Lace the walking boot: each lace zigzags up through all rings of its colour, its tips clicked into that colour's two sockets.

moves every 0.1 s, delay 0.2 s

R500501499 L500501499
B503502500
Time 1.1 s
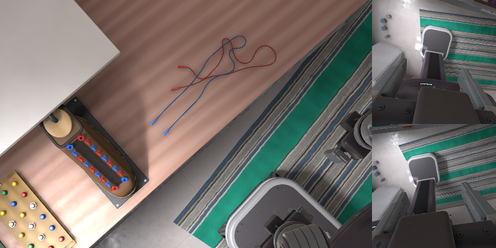C584 R585752266500600499569501572094e627656228 L545744218499600500569500573094e563655160

B511506500
B523512500
B534518500
B543523500
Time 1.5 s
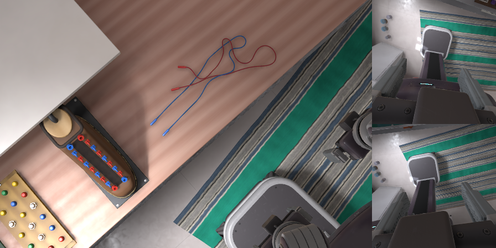C584 R582751266499600499569501572094e622656229 L542744218499600501569501573094e558655161

R493502502 L493503502 B550526500
B555529500
B557530500
B556530500
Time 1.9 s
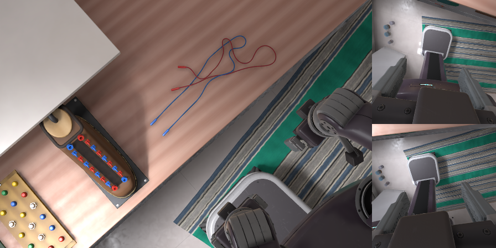C584 R557752273500600499569501572094e600656236 L517745226499600500568500573094e535655168

B552528501
B548525501
B540521500
B531516500
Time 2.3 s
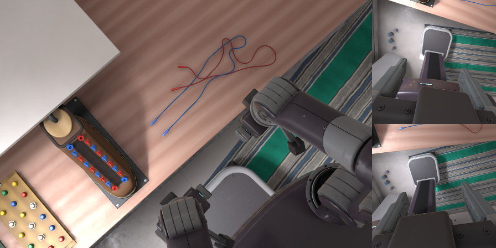C584 R531751277500600500569500572094e574656243 L492744229499600501568500573094e510655176

B521510500
hold
hold
hold
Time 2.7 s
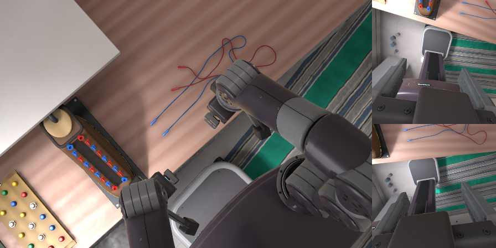C584 R521752284500600499569501572094e563656247 L482745236500600500568500573094e500655180

hold
hold
hold
hold
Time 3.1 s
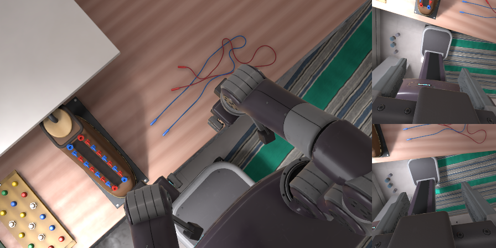C584 R523751282500600500569501572094e564656246 L484744234499600501568500573094e500655180

hold
hold
R502502501 L502501501
R501506502e506503494 L500505502e503503490
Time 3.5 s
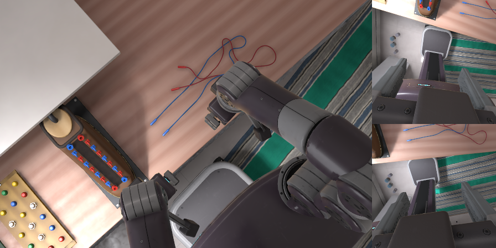C584 R522751283500600499569501572094e563656247 L482744235499600500568500573094e500655180

R499513503e506510494 L499513503e503510490
R499520504e506517494 L499520503e503517490
R499526503e505520495 L500525503e502520491
R500526502e505520495 L500525502e503520490
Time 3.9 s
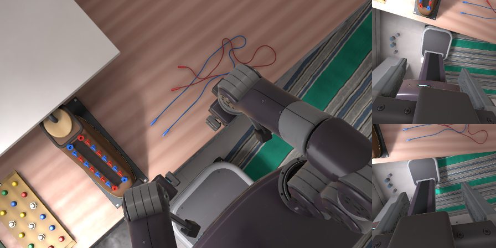C584 R522755282500600499569501572094e563658247 L483748235499600501568500573094e500657181

R501523501e506520494 L500523501e503520490
R501521502e507520493 L500521502e503520489
R500522502e506521494 L500522502e503520490
R499521502e506520494 L500521502e503520489
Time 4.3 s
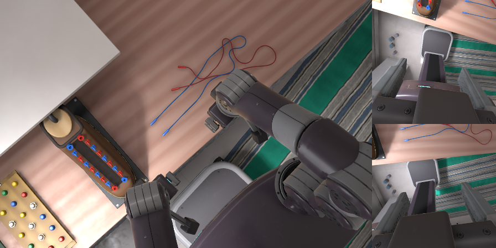C584 R522765282500600499569501572094e563667247 L483758235499600500568500573094e500666181

R499521502e506520493 L500521503e503520489
R500519502e508520492 L500517503e503520487
R500512502e509516491 L500511502e504516486
hold
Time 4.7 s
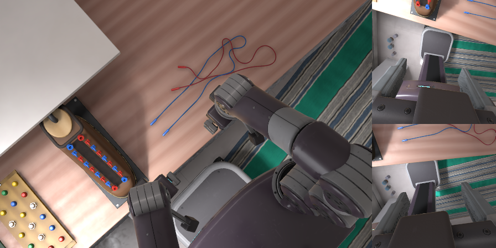C584 R522775283500600499569501572094e563678247 L483768235499600501568500573094e500677181

hold
hold
hold
R500502503
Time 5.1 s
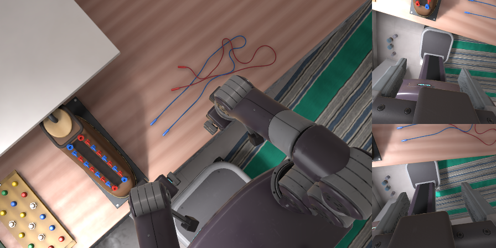C584 R522775282500600499569501572094e564680247 L483768235499600501568500573094e500679180

L499502503500499500500
L497506505501497501500
L492514509503492501500
L487523513506486502500
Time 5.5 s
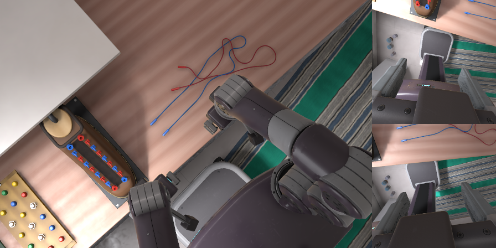C584 R522775283500600499569501572094e563680247 L482769235499600501568500574094e500679180

L481530516509480503500
L476536517511476503500
Re506498494 L473541515513472502500e491508513
L472544512515469502500e488510514
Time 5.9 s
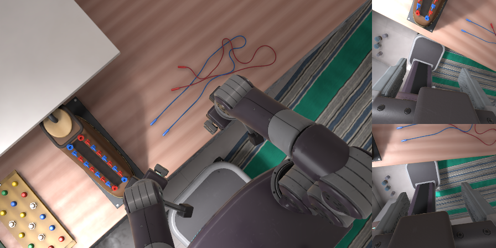C584 R522775283500600499569501572094e563680247 L474781241494599512545492589094e496680189

Re506499494 L472543508517467502500e486513513
Re506498494 L476541504519466500500e485515513
Re505498494 L477537498519467499500e483517511
Re505498494 L479532492519469499500e483518508
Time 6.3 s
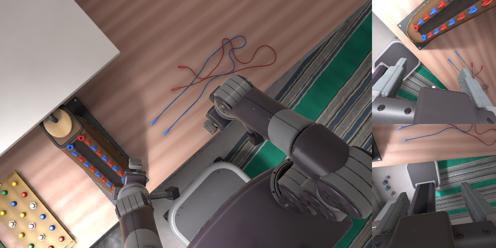C584 R522775283500600499569501572094e563680247 L464797244485595528506473596094e491685196

Re505498495 L485527491518472498500e484519506
L490521490516475498500e485518504
Re506500493 L493516490514480498500e488515501
L496511491511485498500
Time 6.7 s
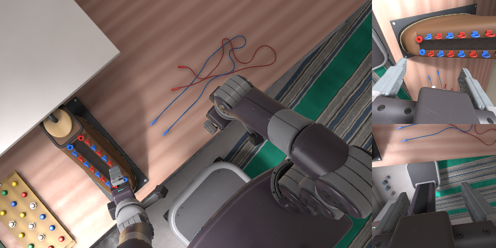C584 R522775283500600499569501572094e563680247 L456811240472585544462448576094e481696204

L498507495508490499500
L499504498504495499500
hold
hold
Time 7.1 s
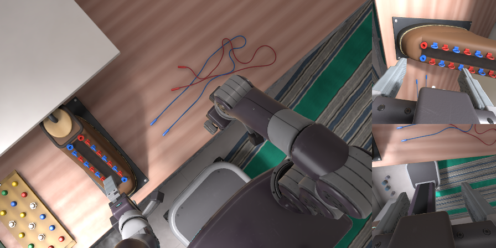C584 R522775283500600499569501572094e563680247 L455813237466580550449440562094e479700205

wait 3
L500503503
L501503504
hold
hold
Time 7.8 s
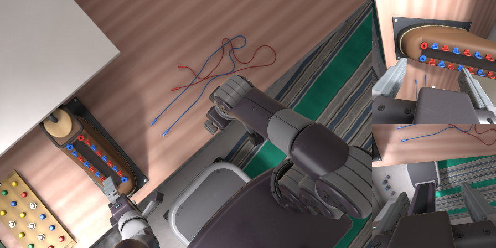C584 R522775283500600499569501572094e563680247 L455814237466580550449440562094e478700205

L499502501500499501460
L498504499504499502460
L498506497508500504460
L498506497509500504469
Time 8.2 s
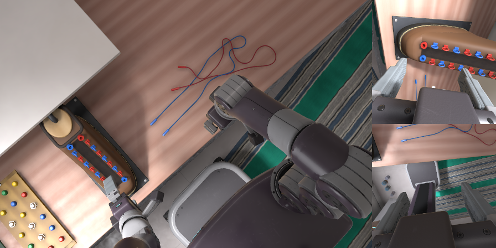C584 R522775283500600499569501572094e563680247 L454814237465579550449439561076e478702206

L498505498508499504500
L499504500
L501502501
hold
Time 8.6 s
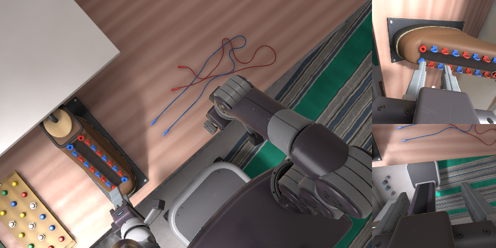C584 R522775283500600499569501572094e563680247 L453816235461570559453429553030e473708207

hold
L500502502
hold
hold
hold
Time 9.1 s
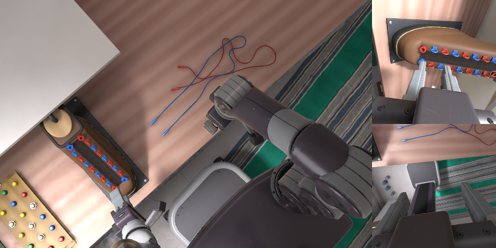C584 R522775283500600499569501572094e563680247 L454816235461570559453429553030e473708207

R500502504
R499505514503500500500
R496510532508499500500
R492516552512497500500
R488522570517494500500
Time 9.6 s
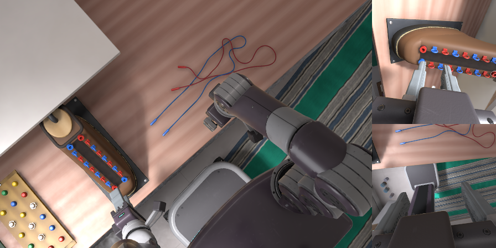C584 R521777289500600505569497573094e561680250 L454816235461570559453429552030e473708207

R486529583520491501500
R483535589520487504500
R480541587519483507500
R477548578516479510500
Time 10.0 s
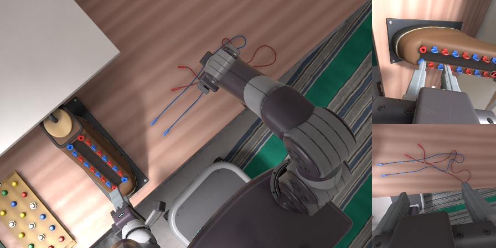C584 R515789321495596529559479578094e548686268 L454816235461570559453429553030e473708207

R476556562512476513500
R477560541506474516500
R480559520499474519500
R485556500494476521500
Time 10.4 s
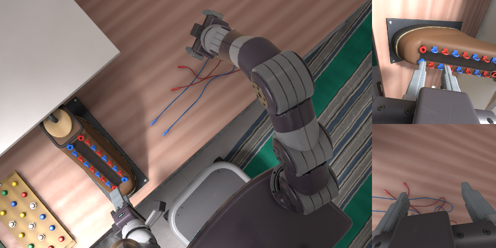C584 R505813346468587538536474590094e540704295 L454816235461570559453429553030e473708206

R490550484492479521500
R494541475491483519500
R497531474491487516500
R499520479492491512500
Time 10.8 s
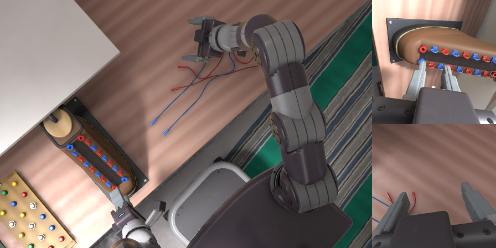C584 R500832342439577517513489599094e543721310 L454816235461570559453429553030e473708206

R500511488495495507500
R501506496498498503500
hold
R500502502
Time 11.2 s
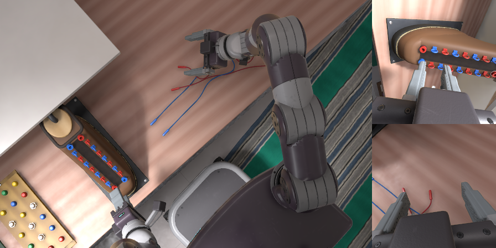C584 R500838334427568502503500600094e548734317 L454816235461570559453429553030e473708206

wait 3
R500503503
R500504504
hold
hold
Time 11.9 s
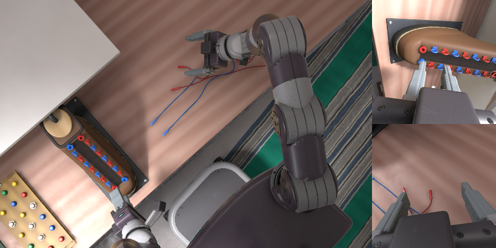C584 R500839335427568502503500600094e548735317 L454816235461570559453429553030e473708206

hold
R498511497500500500460
R497519493500499500460
R497522492500499500460
R497520494500500500460
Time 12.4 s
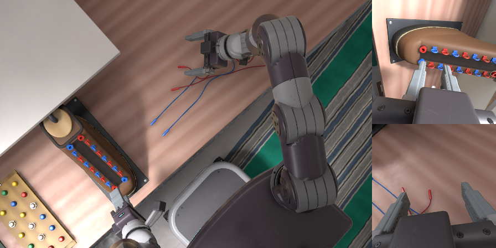C584 R500842333427568502503500600079e547738318 L454816235461570559453429553030e473708206

R498513496499500500464
hold
hold
hold
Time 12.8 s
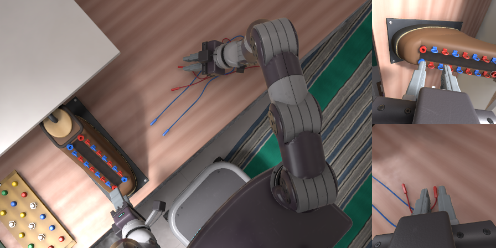C584 R499848330427568501502500600018e546742319 L454816235461570559453429553030e473708206

R497511502
R494519502
R495517502500501500500
R498510503
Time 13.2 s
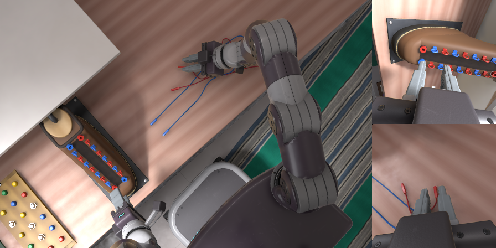C584 R498850330427568501502501600018e545744319 L454816235461570559453429553030e473708206

R500505502
hold
hold
hold
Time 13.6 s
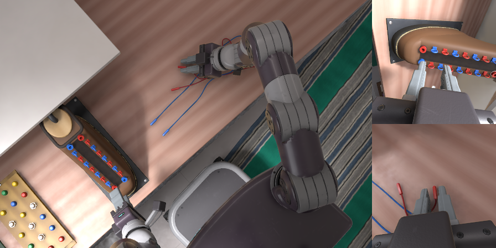C584 R497853330427568502503500600018e544748319 L454816235461570559453429553030e473708206

R498502502
R496502503
R497503503
R499504502
hold
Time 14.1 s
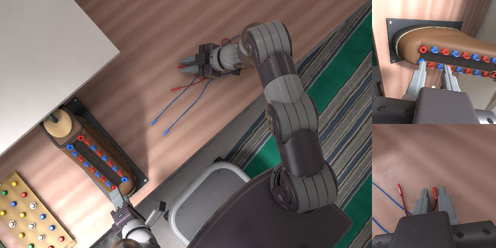C584 R496853330427568502503500600018e543748319 L454816235461570559453429553030e473708206

hold
R498502502
R496502502
R496503503
R498504502
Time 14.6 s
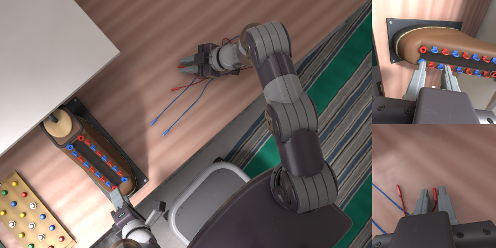C584 R496854330427568502503500600018e543748319 L454816235461570559453429553030e473708206

R499504502
hold
hold
R499503502
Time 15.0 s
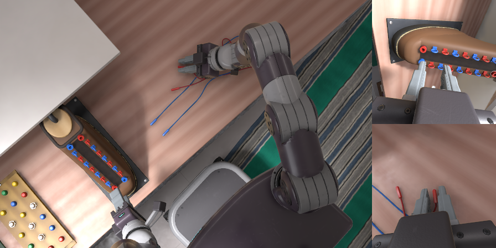C584 R495854331427568502503500600018e542749319 L454816235461570559453429553030e473708207

R500502502
R502501502
R504500501
R503501501
R501503502
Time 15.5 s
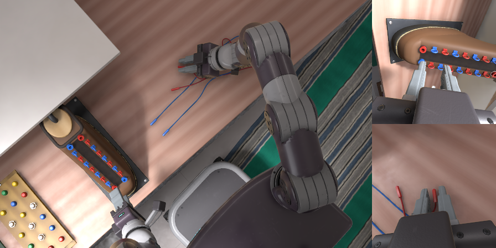C584 R496854331427568502503500600018e543748319 L454816235461570559453429553030e473708206

R500503502
hold
hold
hold
R500502502500500500482
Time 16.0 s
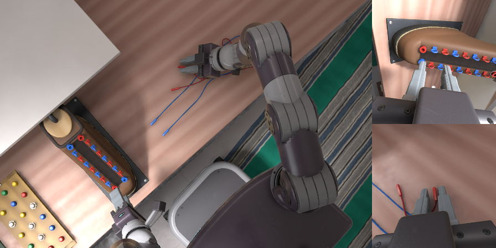C584 R496854330427568502503500600018e543748319 L454816235461570559453429553030e473708206

hold
hold
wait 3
R499493499502497502500 L497507510500500500483
R497484494504494504500 L494512517
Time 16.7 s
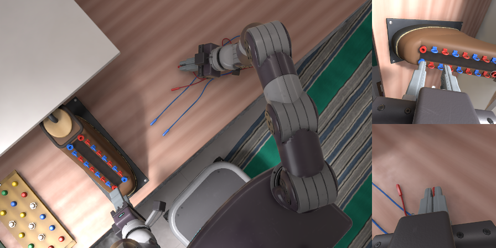C584 R496854330427568502503500600005e543748319 L454816235461570559453429553030e473708206

R492481483505492506500 L494512518
R487482471507490507500 L495510514501500500500
R484482464508489508500 L497506508
R483482461508488509500 L499503503500501500500
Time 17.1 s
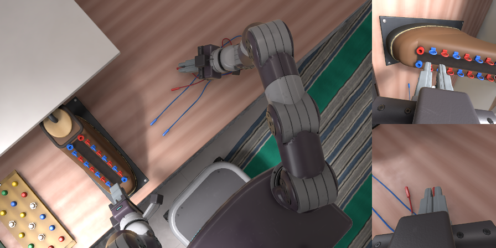C584 R495848326424565500496495600005e543744318 L452819240461570559453429552013e472711210

R483483459508487509500
R483485459509487509500 L501501502
R483485460509487509500
R483485459508488509500
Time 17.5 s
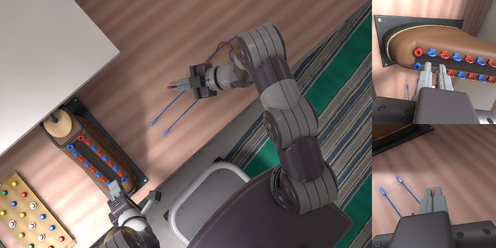C584 R487838307416555494479479595005e536740313 L451821241461570560453429552013e471713211

R483485459508488509500
R483486460509488509500
R483486459508487509500
R483486460508487509500
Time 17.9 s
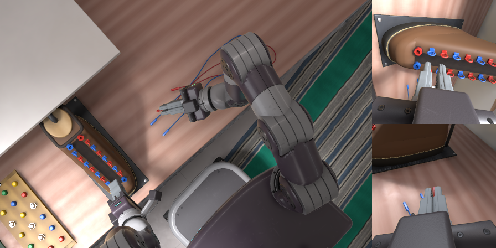C584 R481832291412546486468465588005e529739308 L451821242461570560453429552013e471713211

R482487460508487509500
R482487460509488509500
R481487460509488509500
R481489462508488509500
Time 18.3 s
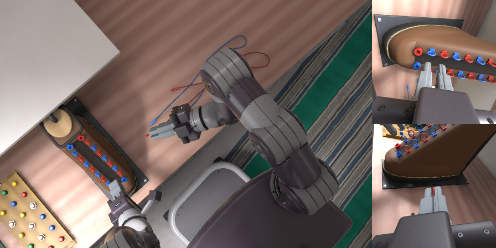C584 R473825271411537474457447573005e516737296 L451821242461570560453429552013e471713212

R480493468507489508500
R481497475506491506500
R483502485504493505500
R486505493503495503500
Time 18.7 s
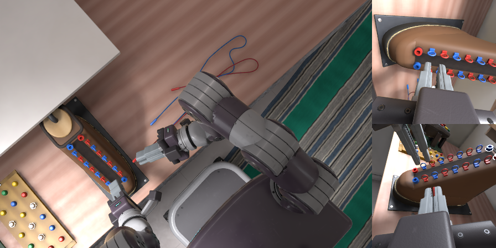C584 R465821256412530464454435560005e508737287 L451821241461570560453429552013e472713212

R492504499
R497503501
R500502502500500501500
hold
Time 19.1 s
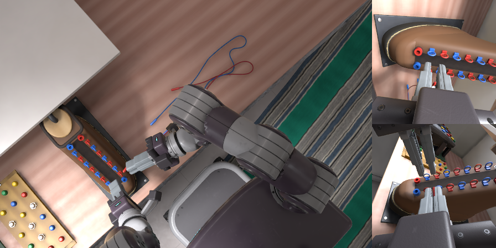C584 R460821251413528459453430553005e504738282 L451821242461570560453429552013e472713212

R500501502500500500500
hold
R500502501 L500502502
R500509502 L500505504
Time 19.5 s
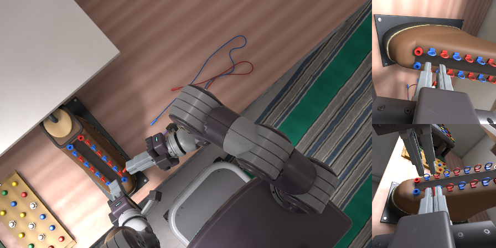C584 R460821251413528459453429553005e504738282 L451821242461570560453429552013e472713212

R501515502 L499510507
R500517502 L498513510
R499516502 L498513510
R497511501 L499511508
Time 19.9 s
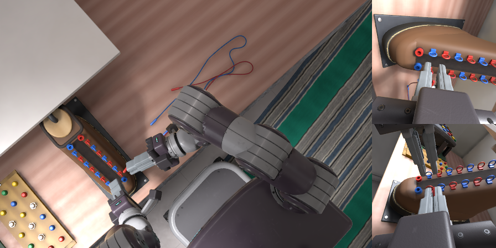C584 R460825251413527459453429553005e503743283 L451823243461570560453429552013e471716214

R495505500 L500509507
R493501498 L500506505
R493499495 L500504504
R494499494
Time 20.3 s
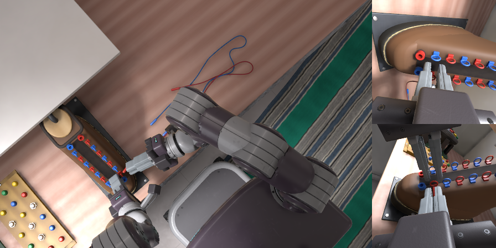C584 R458828251413528459453429553005e502745281 L450827246461570560453429552013e470720217

R495499494 L500502503
R497499497 L500502503
hold
hold
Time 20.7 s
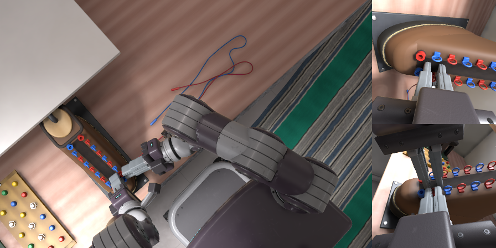C584 R456827248413528459453429553005e500745278 L450828246461570560453429552013e470720217

hold
R500502501
hold
hold
L500501502500500501487
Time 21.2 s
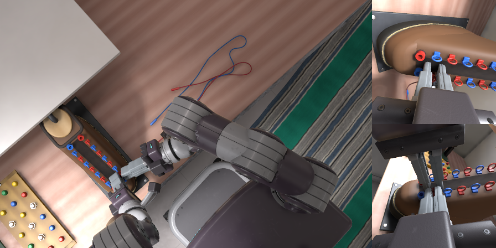C584 R456827247413528459453429553005e500744277 L450828247461570560453429552013e470720217

hold
hold
hold
hold
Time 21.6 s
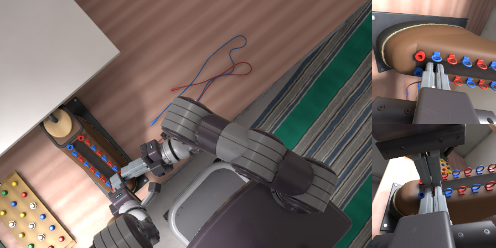C584 R456827247413527460453429553005e500744277 L450828247461570560453428552006e470720217

R500501502500500499500
hold
hold
R500502502499500500510
R500502502499500500508
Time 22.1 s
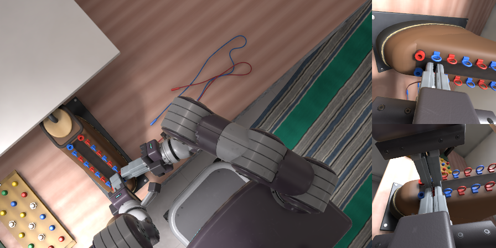C584 R456827248413528460453429553005e500744277 L450828247461569560453428552005e470720217

hold
R500501501 L500501500498497502500
R501500501 L498499497494492505500
R502499501 L498497495492489508500
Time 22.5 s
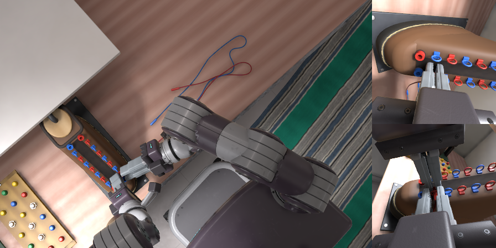C584 R456827248413528459453430553013e500744278 L450828247460569560454428552005e470720217

R503499501 L499497495493489509500
R504499500 L500497496493490508500
R503498499 L500497497493491507500
R503497499 L500498497495492506500
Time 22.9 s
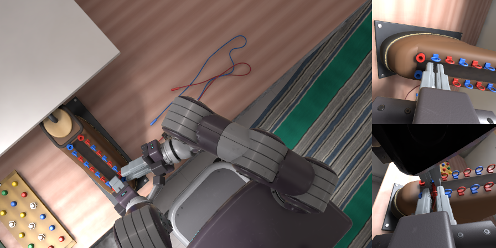C584 R457826247413528459453430553013e500743277 L450826244445570546453429552005e479719222

R503497499 L500498497496494505500
R502497499 L500498497
R500498499499498501500 L498498498500501499500
R499498498498497503500 L497498499503504496500
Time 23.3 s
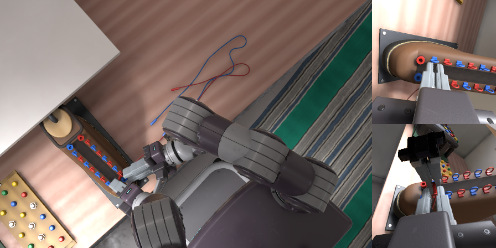C584 R458824246413528459453430553013e500742277 L450825242436568535453429553005e487718226

R498498498497495504500 L496499498505507494500
R498498498496494505500 L496499498506509493500
R496497498495493505500 L497499500507511492500
R496498497495493505500 L498499500508511491500
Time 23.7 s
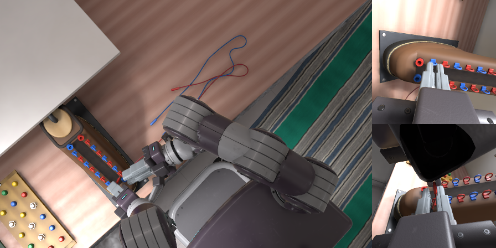C584 R457823244414521453453429553013e501744278 L448823240444570545453429552005e479715219

R495498497495493505500 L498499501508511491500
R495498497496495504500 L498499500507510492500
R494498497497497503500 L498499500506509494500
R493500496498498502500 L499500501504506496500
